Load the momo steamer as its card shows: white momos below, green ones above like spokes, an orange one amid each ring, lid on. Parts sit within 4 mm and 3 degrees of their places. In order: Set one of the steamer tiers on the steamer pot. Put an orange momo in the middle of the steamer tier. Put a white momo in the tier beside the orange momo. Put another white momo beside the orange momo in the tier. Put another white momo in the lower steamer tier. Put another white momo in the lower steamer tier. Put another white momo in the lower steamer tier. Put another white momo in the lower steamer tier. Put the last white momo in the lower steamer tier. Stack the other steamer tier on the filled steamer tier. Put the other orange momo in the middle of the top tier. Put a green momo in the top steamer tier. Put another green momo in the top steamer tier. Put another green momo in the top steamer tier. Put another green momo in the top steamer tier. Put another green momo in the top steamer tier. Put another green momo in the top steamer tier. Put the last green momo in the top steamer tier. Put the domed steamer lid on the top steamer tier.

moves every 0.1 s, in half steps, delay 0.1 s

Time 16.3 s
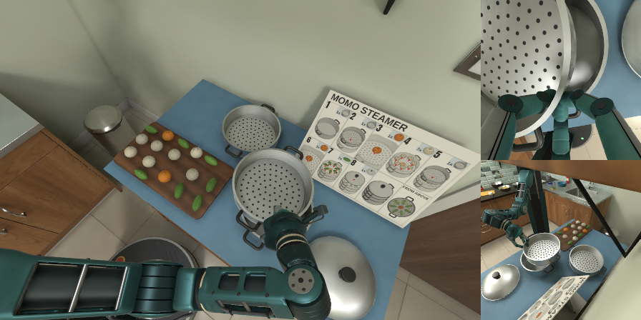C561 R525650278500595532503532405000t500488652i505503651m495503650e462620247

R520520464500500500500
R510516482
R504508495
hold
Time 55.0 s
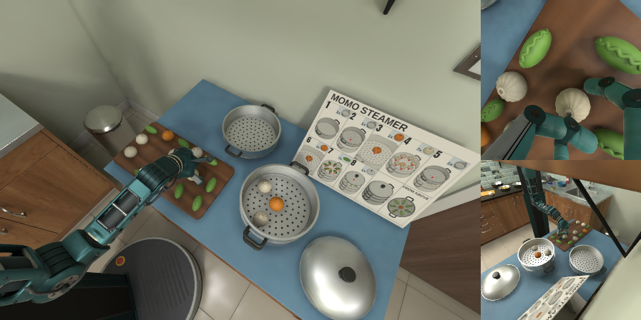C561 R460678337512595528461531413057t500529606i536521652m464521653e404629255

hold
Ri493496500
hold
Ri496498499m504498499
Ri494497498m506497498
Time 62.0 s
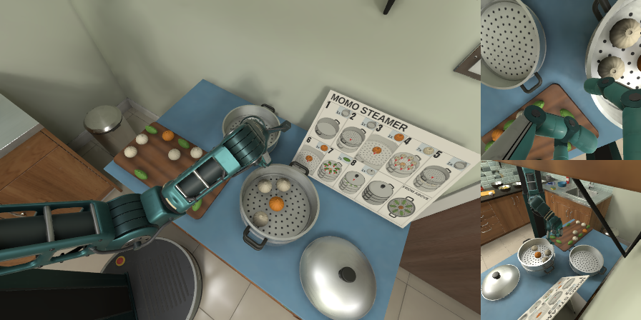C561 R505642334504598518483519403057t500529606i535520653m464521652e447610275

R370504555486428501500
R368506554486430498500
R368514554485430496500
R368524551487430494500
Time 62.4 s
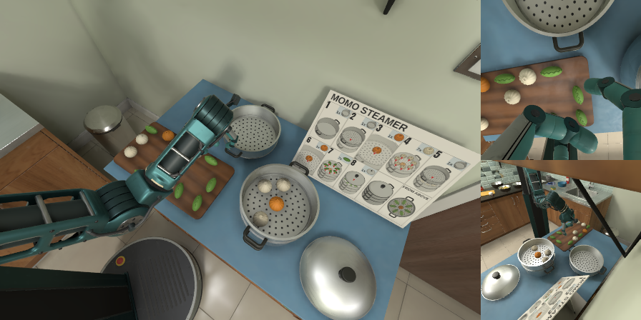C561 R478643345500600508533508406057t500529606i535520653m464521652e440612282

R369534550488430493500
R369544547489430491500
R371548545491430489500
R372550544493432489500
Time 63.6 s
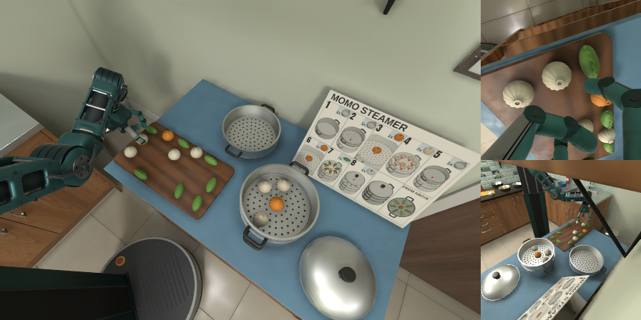C561 R404670371523597505595477519057t500529606i535520653m464521652e404608305

R483506504
hold
hold
R500500500500500500500
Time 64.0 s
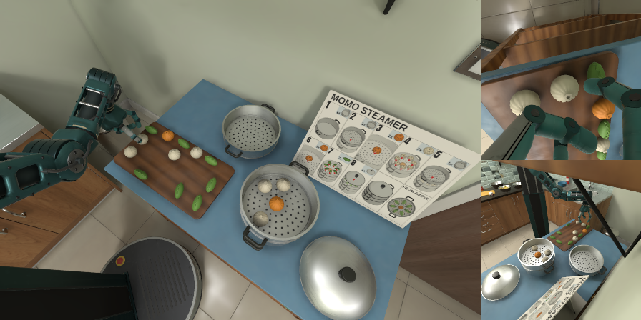C561 R400672372523597506593476526057t500529606i535520653m464521652e401607307

R500504500
R502524501
R502544501
R500544500
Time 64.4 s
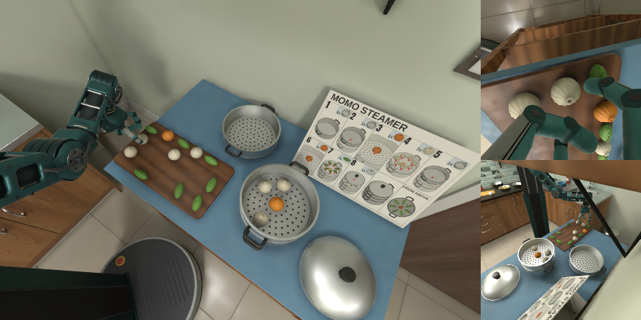C561 R401675372523597506593476526057t500529606i535520653m464521652e401606307

R500532500
R500516500
hold
hold
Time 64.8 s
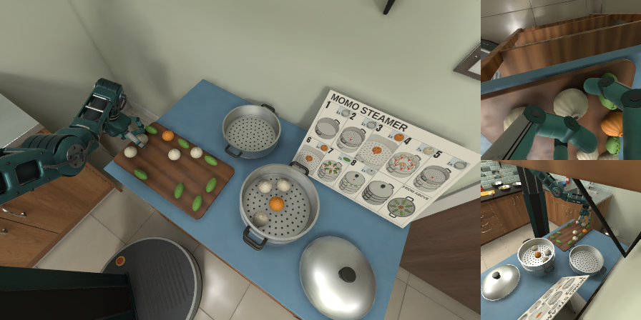C561 R401681372523597506593476526057t500529606i535520653m464521652e402605309

Ri491495500m509495500
hold
hold
hold
Ri495497499m505497500
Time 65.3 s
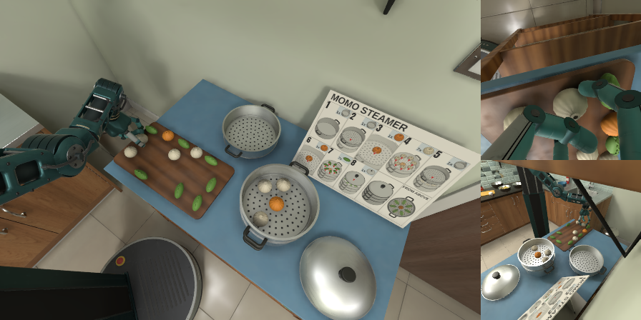C561 R401681372523597506593476526048t500529606i529517653m471517652e402605309

Ri493496498m507496500
Ri492495497m509495499
Ri491495497m510494499
Ri490494496m510494497
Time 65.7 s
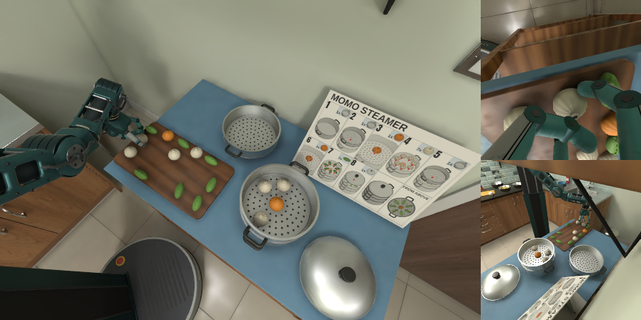C561 R401681372523597506593476526046t500529606i528516653m472516653e402605309

Rm510494496
hold
hold
R500482500
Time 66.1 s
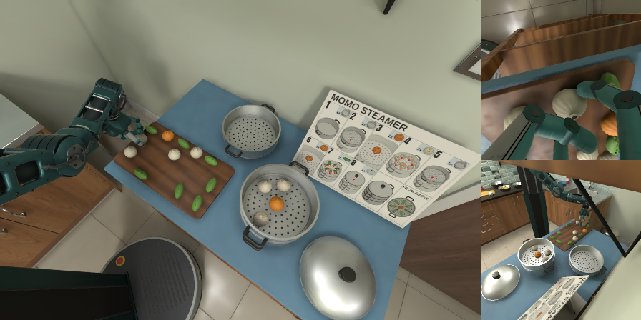C561 R401681372523597506593476526043t500529606i527516652m474515653e402605309

R500460500
R500442500
R500438500
R500458500
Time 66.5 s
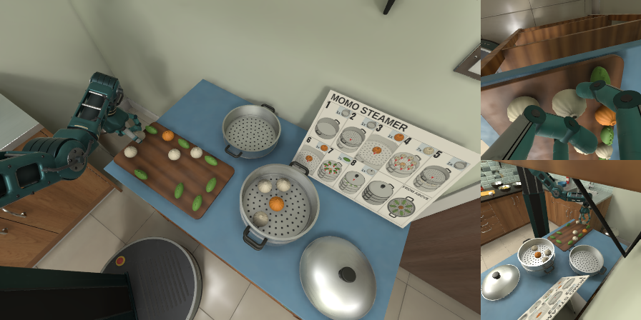C561 R400674372523597507593476526042t500529606i526515652m475514652e401606307

R500484500
hold
hold
R505496497506496500500
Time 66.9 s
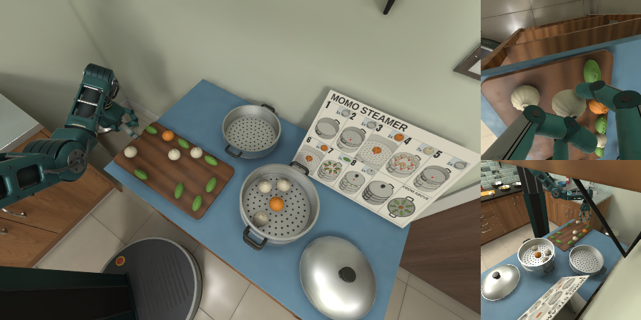C561 R400668372523597507593476526041t500529606i526515652m475514652e401607307

R511492491515492497500
R522488480529486496500
R533482470542478493500
R549478457548468486500
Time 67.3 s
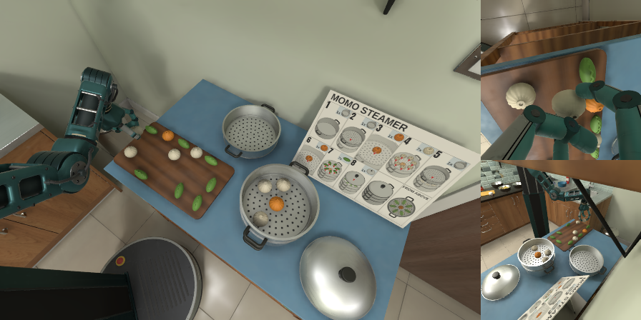C561 R403667371524595518592472528041t500529606i526515652m476514652e402613299

R561476449549460476500
R573476444544456466500
R580476442536454457500
R586476441524454450500
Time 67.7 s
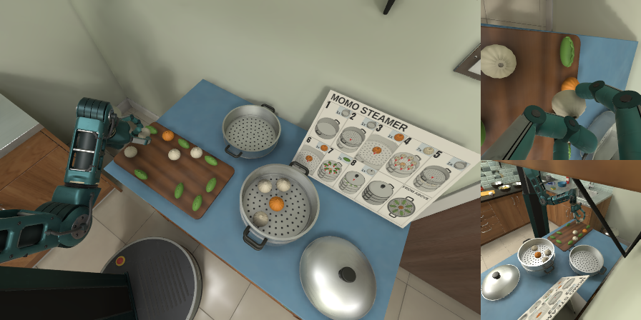C561 R415661362526579556576448538041t500529606i525515652m476514652e403625274

R591474441512454445500
R594472441501454443500
R597470440491456443500
R597468440482458443500
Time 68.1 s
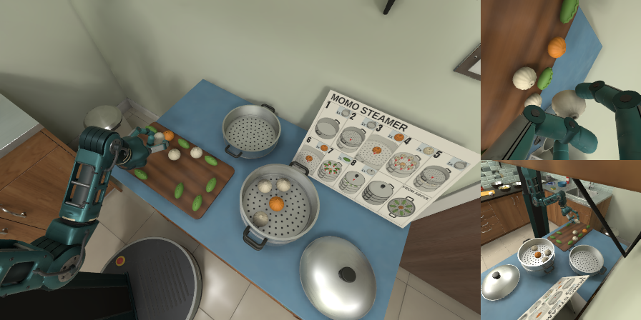C561 R434655350529561574536422550041t500529606i525515651m476514652e403629258

R597466440475460445500
R597468443469460450500
R599470445462458455500
R598476446456456463500
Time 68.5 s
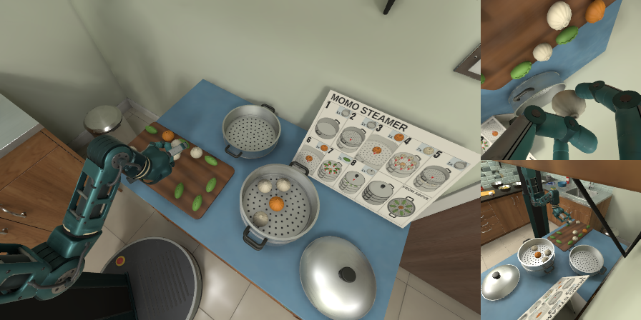C561 R454648337529561574488426566041t500529606i525515651m476514652e404629256

R596482448452456470500
R596486450450454479500
R595488452449452483500
R597490453450450492500
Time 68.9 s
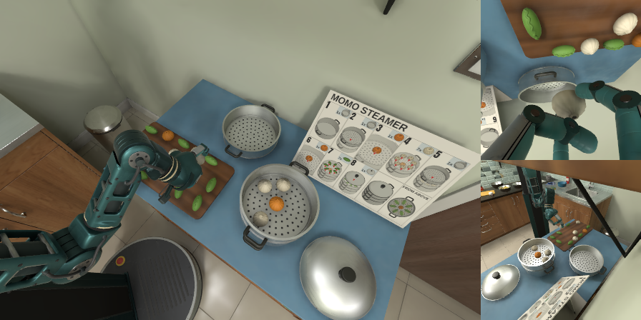C561 R473645326521577560450456575041t500529606i525515651m476514652e413627264

R595492455452448499500
R597492453454444505500
R597496453457442511500
R595496455464440514500
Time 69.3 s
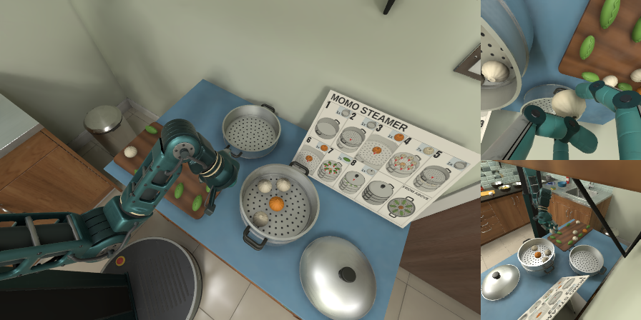C561 R492644315504594535423481561041t500529606i525515651m476514652e431620272

R591498457472440518500
R578500463479448519500
R560502472486460517500
R535508483492474509500
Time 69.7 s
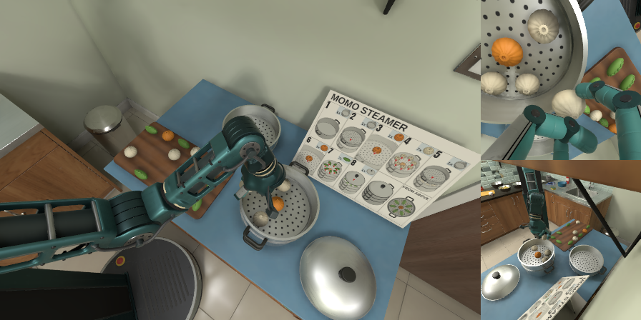C561 R510643306482598511406480528041t500529606i525515651m476514652e450607276

R518520491497486503500
R505538497
R502554501
R499562502
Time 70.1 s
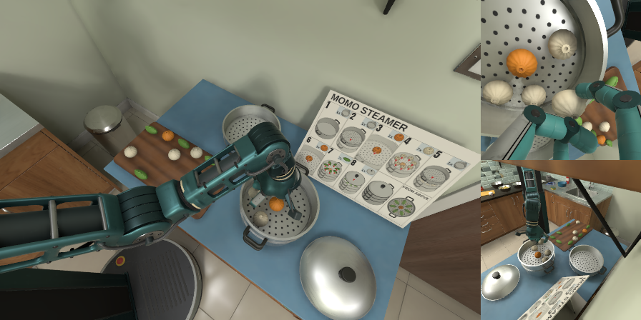C561 R516648303476597504404476517041t500529606i525515651m476514652e455603276

R499558502500500500500
R500548500
R500538500
R500526500
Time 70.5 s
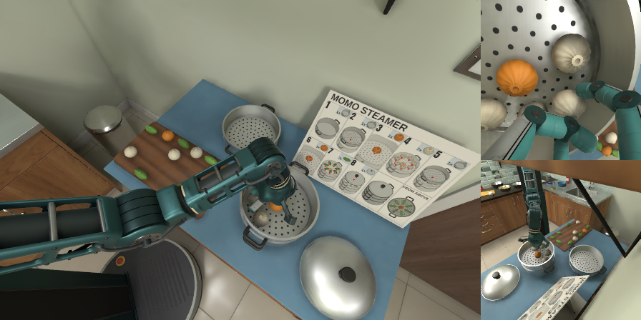C561 R515660303476597504405475517041t500529606i525515651m476514652e454605275

R500516500
hold
hold
hold
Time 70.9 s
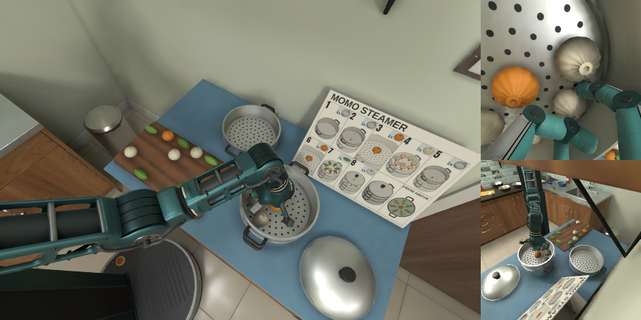C561 R516664303476597504405476517041t500529606i525515651m476514652e453605275

Ri512507500m488507500
Ri511507499m488507499
Ri511506499
Ri507504500m492504500
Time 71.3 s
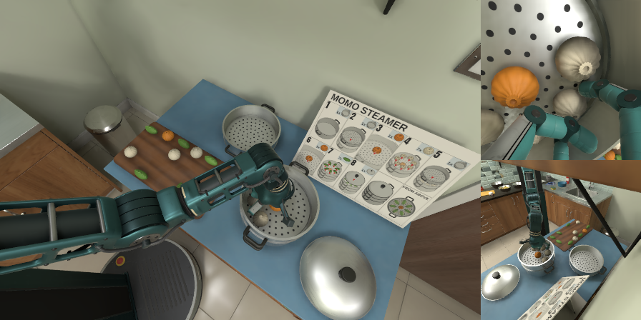C561 R516664303476597504404476517051t500529606i532518651m469518652e453605275

Ri502501501m498501501
Ri499499501m500500501
Ri498499501
Ri498499501m502499500
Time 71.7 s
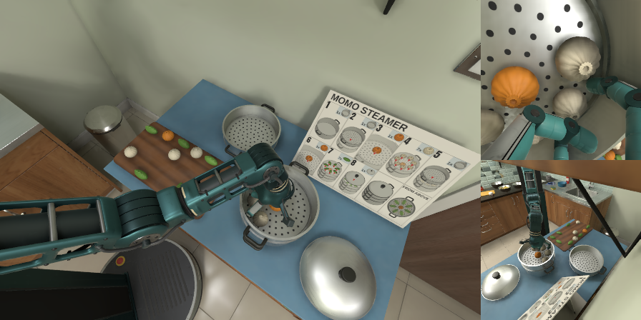C561 R516664303476597504404476517060t500529606i537522652m463521652e453605275

hold
hold
R500490500
R500478500
R500458500
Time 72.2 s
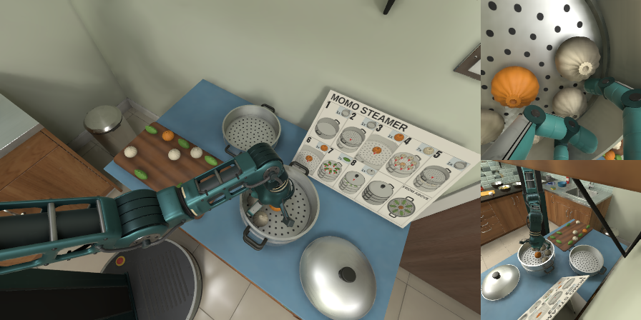C561 R516663303476597504404476517057t500529606i536521653m465520652e453605275

R500440500
R499424502
R495422503500500500500
R480436515498500496500
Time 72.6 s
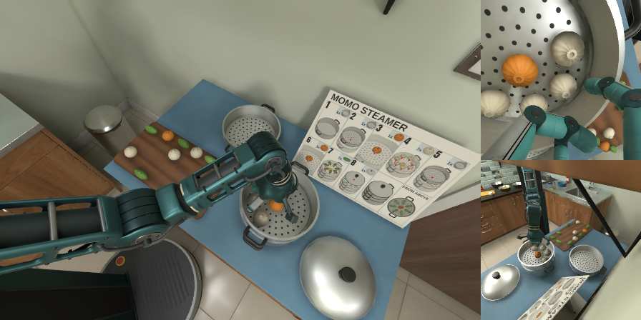C561 R515651303477597505404476517057t500529606i535520653m465520652e454604275

R458454528498498493500
R432476547497496487500
R410488563497496482500
R396496574494496479500
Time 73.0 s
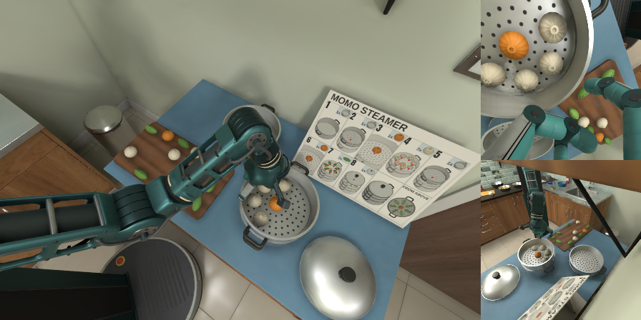C561 R508641309483598504403482516057t500529606i535520653m465520652e449607278

R389498579495496478500
R386508579495496478500
R388522578497496479500
R388544578498496477500
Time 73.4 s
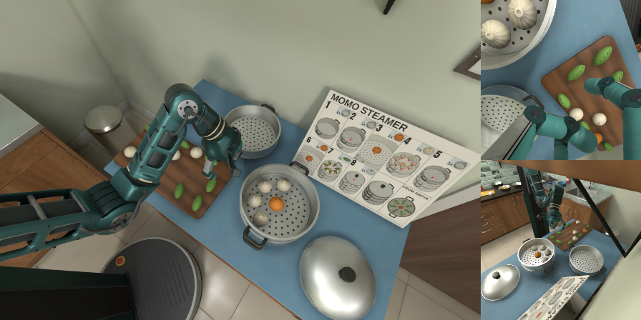C561 R486641324499600500401499514057t500529606i535520653m465520652e431615284

R389564579498496477500
R388580578497496476500
R388586578497494476500
R398584571498494480500
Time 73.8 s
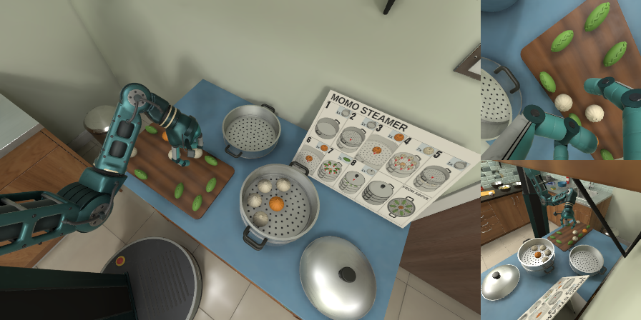C561 R463653341517599498402517511057t500529606i535520653m465520652e414620285

R415572561500496484500
R438550542500498487500
R463530526501498493500
R483514511
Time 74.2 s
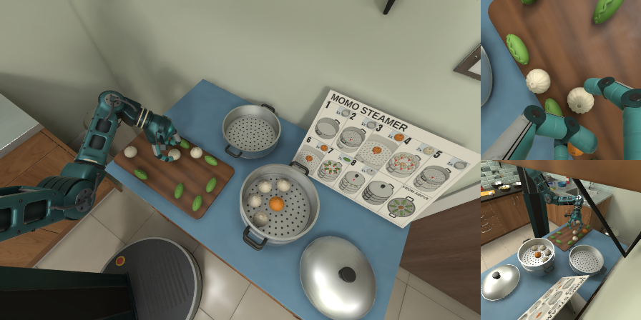C561 R445668353530595497405530507057t500529606i535520653m465520652e404618291

R495504503
R500500500500500500500
hold
hold
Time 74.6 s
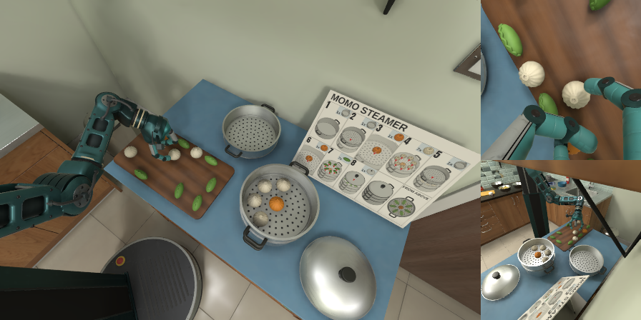C561 R442669355531595498405531507057t500529606i535520653m465520652e403618292

R500524500
R500546500
R500546500
R500530500
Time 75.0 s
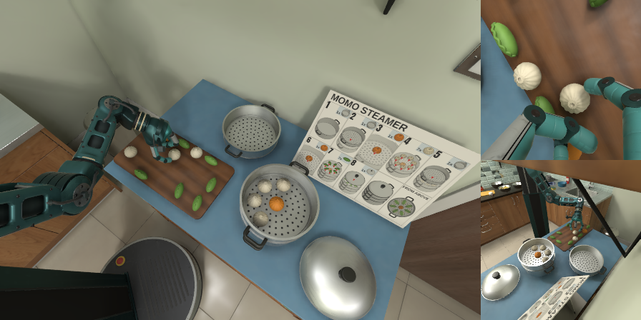C561 R442674355531595497405531507057t500529606i535520653m465520652e403617292

R500516500
hold
hold
hold
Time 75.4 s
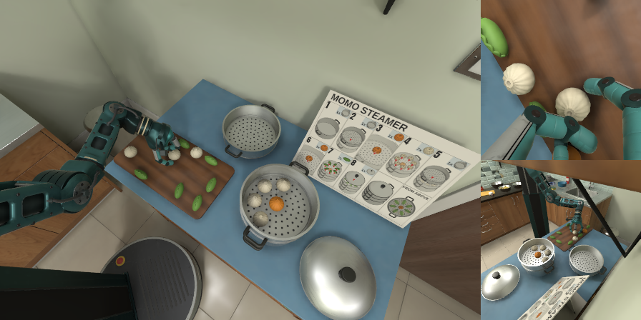C561 R442678355531595498405531507057t500529606i535520653m465520652e403617293

Ri491495500m508495500
hold
Ri493496500
Ri497498500
Ri496497499m505497500
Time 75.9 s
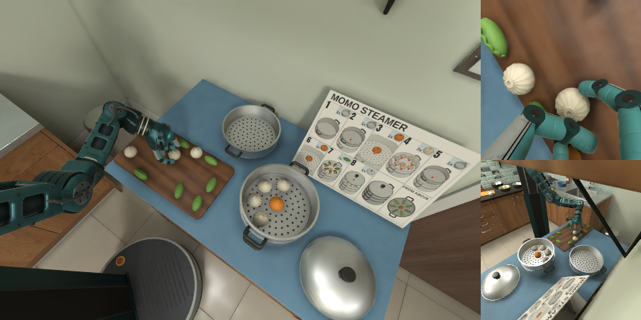C561 R442678355531595498405531507048t500529606i529517653m471517653e403617293

Ri494496498m507496499
Ri492496498m509495499
Ri491495497m509495498
Ri490494497m509495497
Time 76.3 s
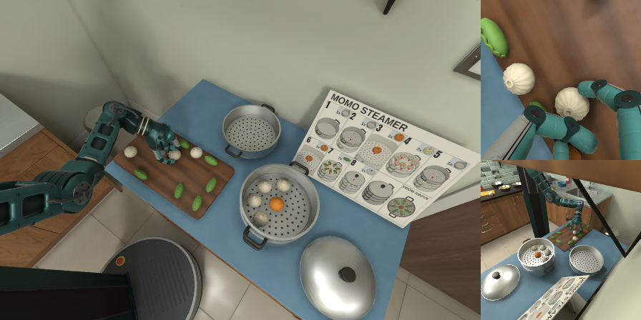C561 R442678355531595498405531507046t500529606i528516653m472516653e403617293

Ri490494497m509495496
hold
hold
R500480500
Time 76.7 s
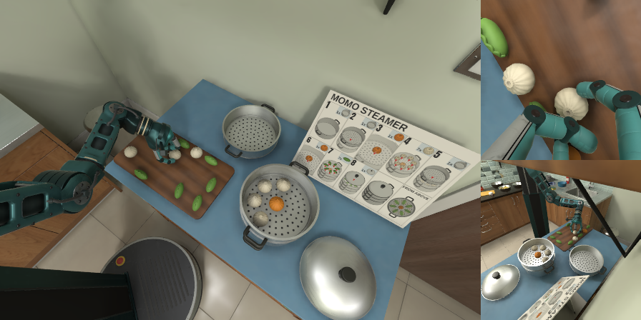C561 R442678355531595498405531507043t500529606i526515652m474515652e403617293

R500458500
R500442500
R500438500
R500458500
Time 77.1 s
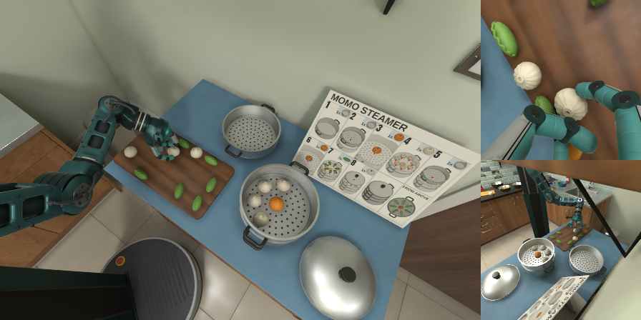C561 R442671355531595498405531507042t500529606i525515652m475515652e403618292

R500484500
hold
hold
R514492493
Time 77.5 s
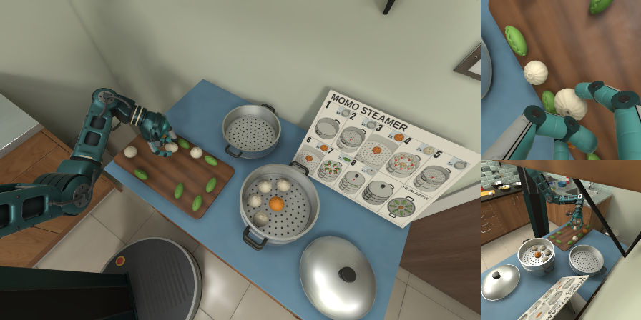C561 R442666355531595498405531507041t500529606i525514652m475515652e403618292

R530482486
R557468472
R582456462500502500500
R604444451
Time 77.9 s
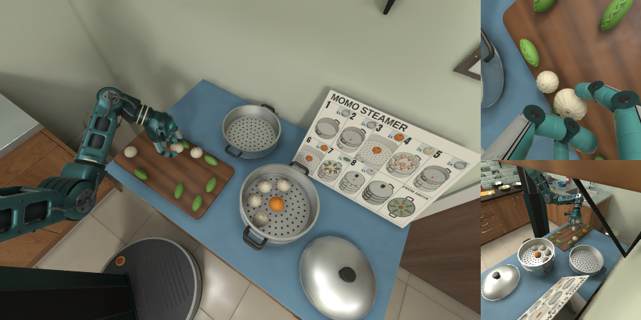C561 R451661351531595497405531507041t500529606i525514652m475515652e405619290

R614436445
R620434441
R623434441500502500500
R621436443
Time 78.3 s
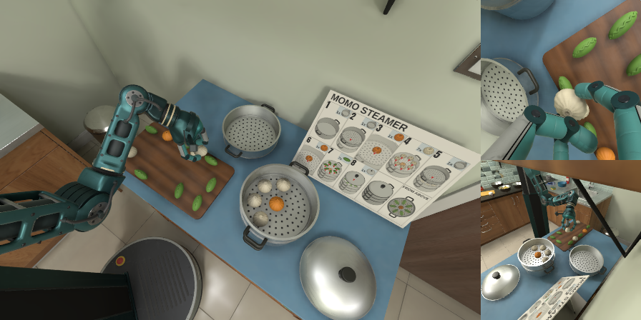C561 R475648340530595497405530508041t500529606i525514652m475515652e414620285

R621442443
R621458443500502497500
R621472443
R621486443
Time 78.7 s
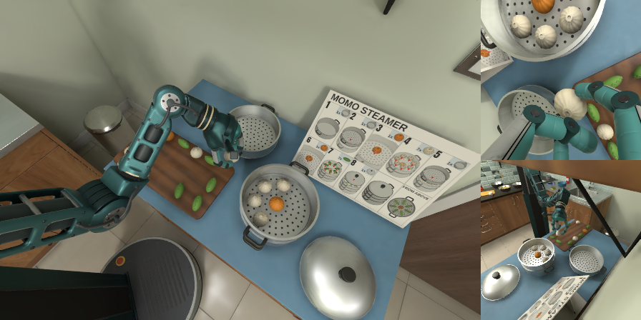C561 R500638328530595497405530509041t500529606i525514652m475515652e427616285

R623494441
R621500443501502498500
R621506443
R616522446
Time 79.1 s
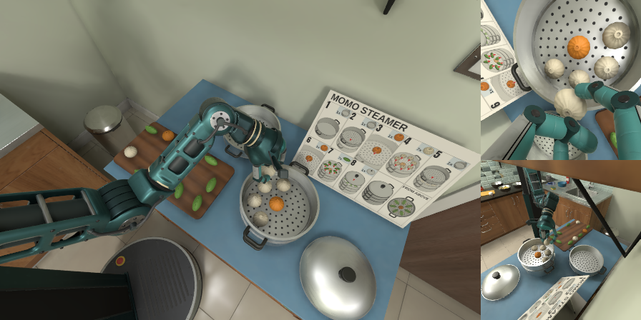C561 R526636316530595497405531510041t500529606i525514652m475515652e441611282

R604540451
R582560462
R556572474
R527572489
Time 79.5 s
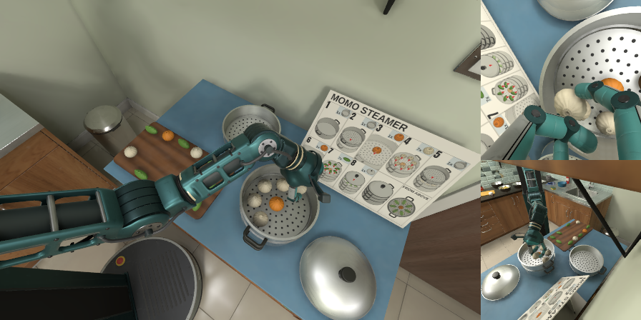C561 R546646306530595497405530510041t500529606i525514652m475515652e453603279

R508564499
R499554504
R497540503
R499526502
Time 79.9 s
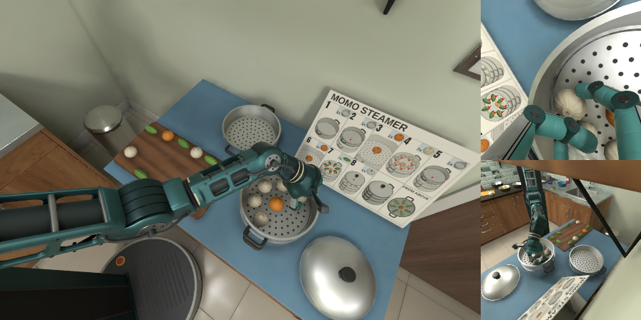C561 R549658305531595497405531510041t500529606i525514652m475515652e456601278

R499516502500502500500
R500508500
R499502502500500500500
hold
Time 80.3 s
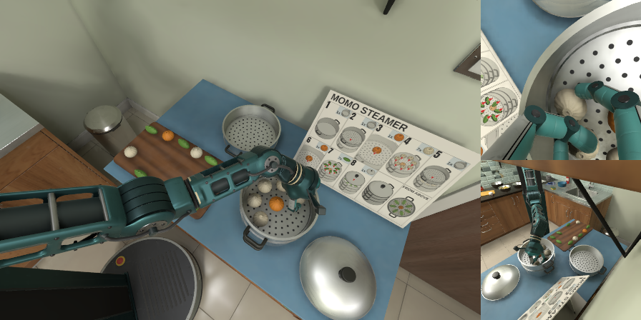C561 R549661305531595496406531511041t500529606i525514652m475515652e457600279

hold
Ri511506500m489506500
Ri512507499m488507499
hold
Ri508505500m492505500
